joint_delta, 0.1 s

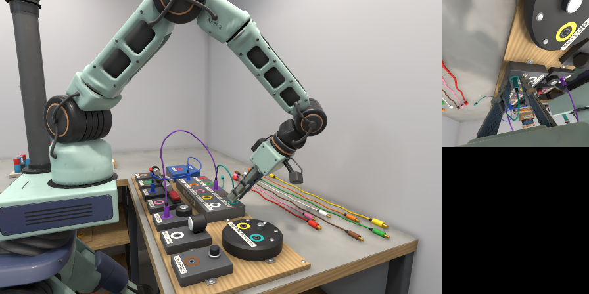R joints 48 45 29 96 3 75 -144, 406 -88 61, -32 55 -77, -86 -51 -1, 26. Torso joints 303. Base. Camera 86 -690 309, 40 90 -17, 92 -40 1

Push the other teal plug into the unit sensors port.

R503495501471500534501500
